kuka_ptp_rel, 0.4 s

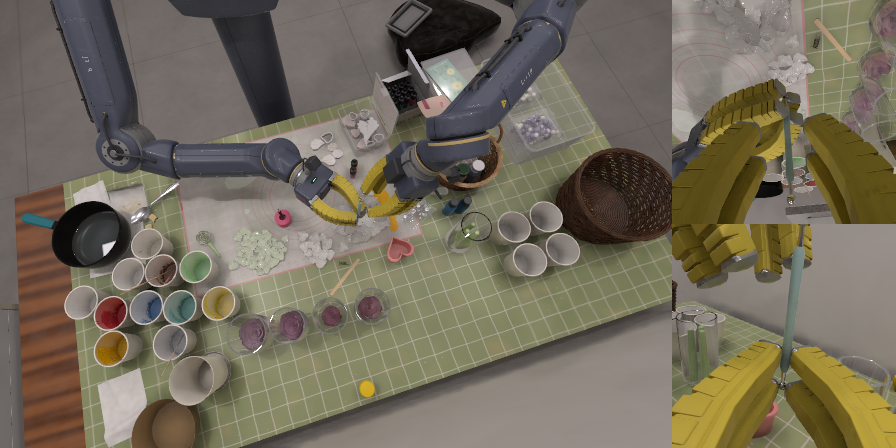R joints 49 6 -91 93 -33 -45 -75, 560 270 190, 64 76 0, 76 -64 1, 4. L joints 71 63 -73 108 123 -84 -15, 549 299 259, 8 -46 -89, 98 17 0, 31. Camera 795 225 931, -29 -1 -96, 5 100 -3

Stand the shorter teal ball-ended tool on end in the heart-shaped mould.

R: GRIP(0.0)
L: PTP_REL {A1 0.26, A2 -1.58, A3 -0.23, A4 0.26, A5 -1.04, A6 0.22, A7 1.83}
L: GRIP(30.2)
